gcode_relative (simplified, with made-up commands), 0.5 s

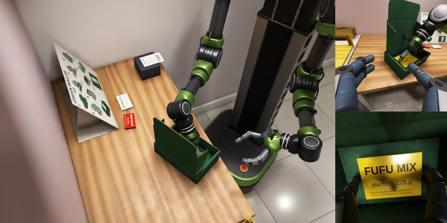R 574 -21 22, 14 0 -99, -2 -100 0, 126, tips 0 -77 144, 12 76 146, -12 76 146. L 492 186 167, 73 -60 -32, -64 -77 1, 72, tips 0 45 145, 12 -44 147, -12 -44 147. Base. Camera 1113 364 1158, -46 -41 -79, -66 75 -1

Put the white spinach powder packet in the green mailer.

T1 G91 G1 X0.3 Y-0.4 Z17.4
T2 G91 G1 X0.0 Y0.0 Z0.0 A0.0 B0.0 C0.0 S72.6
